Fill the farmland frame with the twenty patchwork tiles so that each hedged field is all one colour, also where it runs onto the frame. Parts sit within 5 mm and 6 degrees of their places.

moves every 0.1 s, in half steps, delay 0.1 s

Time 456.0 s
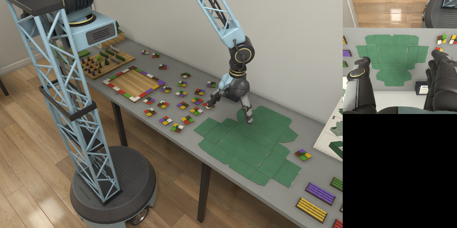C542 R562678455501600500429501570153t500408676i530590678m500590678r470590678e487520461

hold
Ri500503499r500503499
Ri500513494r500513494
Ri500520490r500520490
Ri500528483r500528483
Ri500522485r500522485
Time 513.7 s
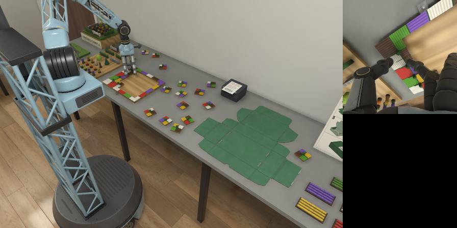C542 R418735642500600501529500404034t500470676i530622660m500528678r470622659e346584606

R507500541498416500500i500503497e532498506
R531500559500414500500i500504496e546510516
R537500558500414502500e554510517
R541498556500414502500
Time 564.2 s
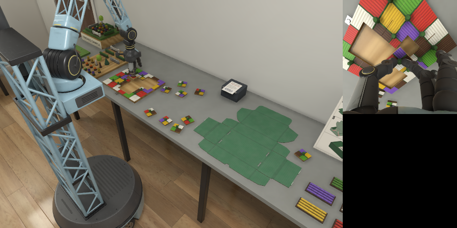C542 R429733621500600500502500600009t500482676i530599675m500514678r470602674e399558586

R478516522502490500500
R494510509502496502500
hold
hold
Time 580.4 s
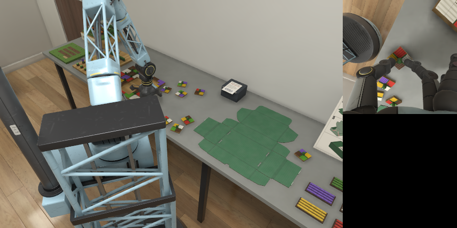C542 R463742533500600500523500597020t500477676i530625657m500520678r470624657e433567498

Rt500505500m500495500
Rt500504500m500495500
Rt500504500m500495500
R500500500t500501500m500497499
R500498500t500504498i500496503m500493497r500497503
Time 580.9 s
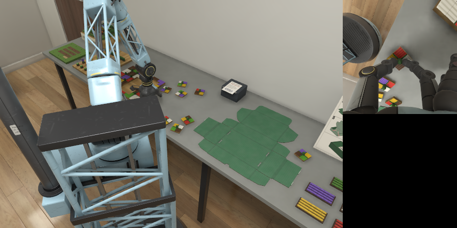C542 R463742533500600501523500597011t500481676i530625657m500516679r470624657e434567498

R498490500t500507497i500493506m500489495r500493506
R498480502500498500500i500492506r500493506
R490462512500490500500t500508497i500492506m500489495r500492506
R480450526500478500500i500492506m500489496r500492506
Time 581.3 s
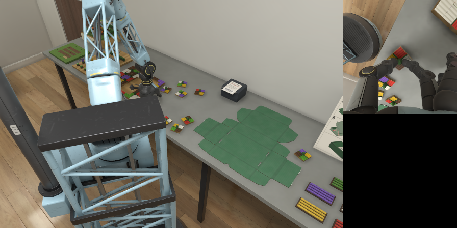C542 R463740534500600500522500598009t500482676i530617663m500514678r470618662e433566497

R464458549500460498500i500492505r500492506
R449476568498442498500i500492505r500492505
R436492587498428500500i500492505r500492505e467520510
R431498592500422500500i500492504r500492505e477526516
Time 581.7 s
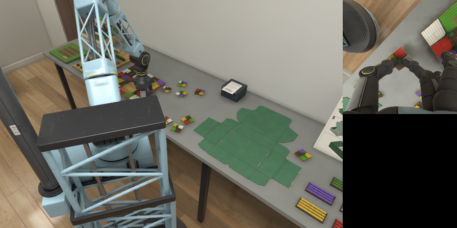C542 R454732545500600500490500599009t500482675i530608669m500514678r470608669e426563493

R430500594500418500500i500492504r500492505e484530521
R428500596500418502500i500493504r500493504e490530524
R428502596500418502500
R428500596502418502500i500496503
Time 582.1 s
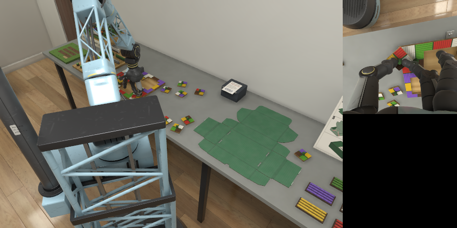C542 R440732565500600499436501577009t500482675i530599674m500515678r470600675e422570498

R428500594502418502500
R430500594502420502500
R433504589502426502500
R441508578500434500500i500498500r500498500e497550531
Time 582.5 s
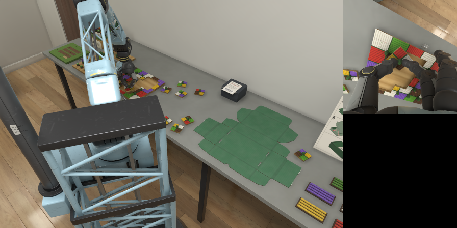C542 R425732584500600500404500528009t500482675i530596676m500515678r470598675e422578504

R457514556500450500500e497546527
R470518538502468502500r500498501e499534518
R487516519502484502500
R497510505
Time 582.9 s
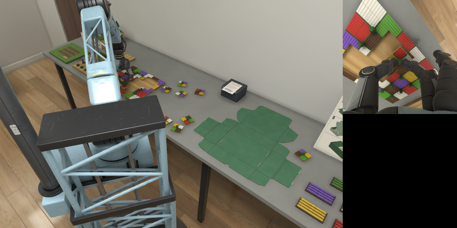C542 R416735595501600500400501496009t500482675i530594676m500515678r470596676e422588510

hold
R500500500
hold
hold
R500500498
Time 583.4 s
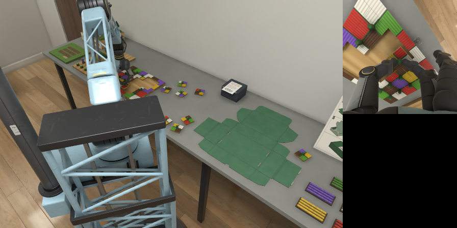C542 R416736595500600500400500495009t500482675i530594676m500515678r470596676e422589511

hold
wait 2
R496504499
R493508497500498500500
R493514497
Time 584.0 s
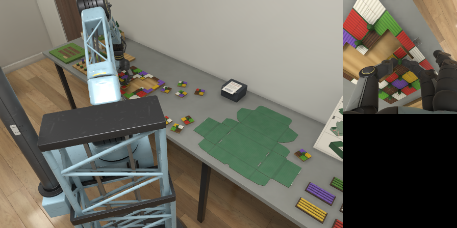C542 R416737595500600500400500495009t500482675i530594676m500515678r470596676e422589511

R498516498
R500516498
R500514500
R496510499
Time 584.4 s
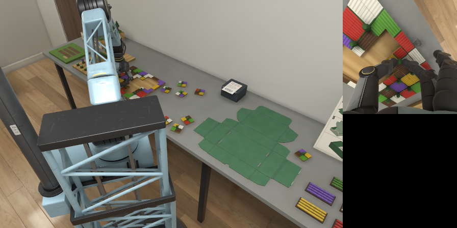C542 R415740595500600500400500494009t500482675i530594676m500515678r470596676e421591511

R492506499
hold
hold
hold
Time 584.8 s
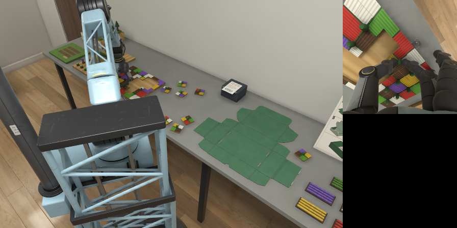C542 R414741595501600500400501494009t500482675i530594676m500514678r470596676e421592512

Rt500504499m500495498
R498500500t500499500m500499500
Rm500501500
Rt500499500
R500498500m500501500
R500494500t500499500i500502499m500502500r500502499
R500488500t500495500i500504498m500506500r500504498
R500482498t500490500i500517491m500509500r500516491
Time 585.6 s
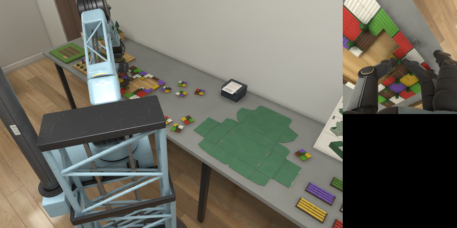C542 R414740595500600500400500494013t500480676i530594676m500516678r470596676e421592512

R500480498t500490500i500520489m500510500r500520488
R504484497t500494500i500516490r500519487
R516484489500502500500t500498500i500514490r500513490
R533484478500504500500i500510492r500509493
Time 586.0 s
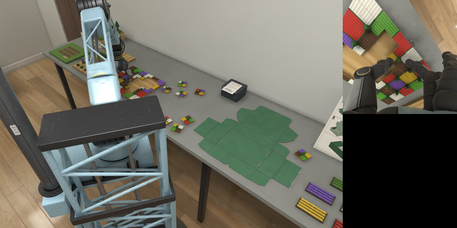C542 R414737594500600500400500494032t500470676i530613666m500526678r470615665e421589510

R557488457500506500500
R580496439500506500500i500504497r500503497
R599498427500508500500e547450479
R605498420500510500500i500501499e551452479
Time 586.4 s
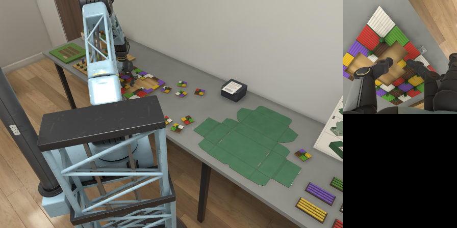C542 R425735586500600500400500498034t500470676i530623658m500527678r470624658e427581507

R607500418498510500500e557456478
R607500418498508500500
R609498419498508500500i500501499
R607500418500510500500
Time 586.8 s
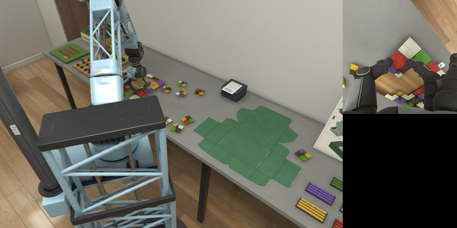C542 R444735572500600501400500504034t500470676i530624657m500527678r470624657e439572503

R607500418500510500500
R607500420498510500500
R607500420498510500500
R607500420498510498500e567480476
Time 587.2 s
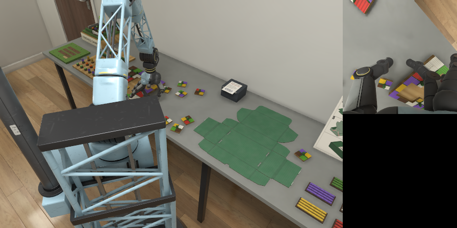C542 R469735553500600501401500511034t500470676i530624657m500527678r470624657e455565497

R607500418500508498500e568482473
R607498420500508500500e574484470
R609500417498510500500e579486465
R607500420498510500500e579490463
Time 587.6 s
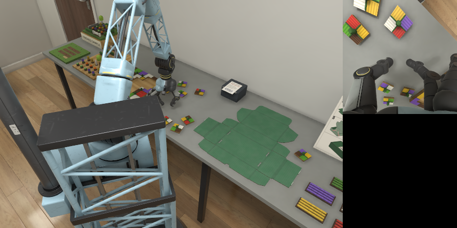C542 R489735538500600501401500516034t500470676i530624657m500527678r470624657e470561491

R600500423500510500500e575492464
R591498431500508500500e567494466
R568502447500506498500e550498475
R545504466e532502484
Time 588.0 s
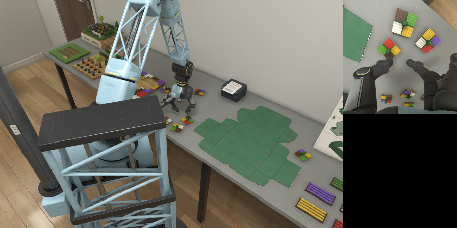C542 R513735520500600501403499524034t500470676i530624657m500527678r470624657e487559483

R521504484498502500500e513502496
Re502502502
hold
R498500500500500498500
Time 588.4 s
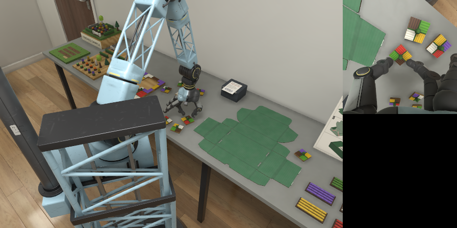C542 R519736516499600500403499526034t500470676i530624657m500527678r470624657e492560481

hold
hold
hold
R500510500t500504500m500497500
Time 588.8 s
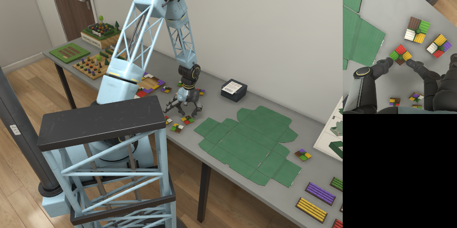C542 R519736516500600500403500526034t500470676i530624657m500527678r470624657e491560482

R498520500t500506500m500495500
R496528501
R498528500t500505500m500495500
R498524498t500505500m500495500
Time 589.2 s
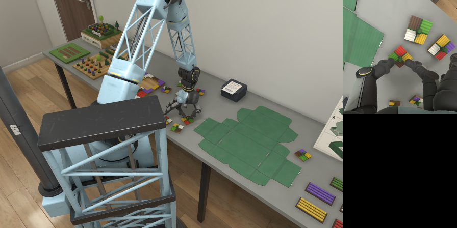C542 R519740516500600500403500526025t500475676i530624657m500523678r470624657e492562484

R500516500t500505500m500495500
R500508500t500505500m500495500
Rt500505500m500495500
Rt500505500m500495500
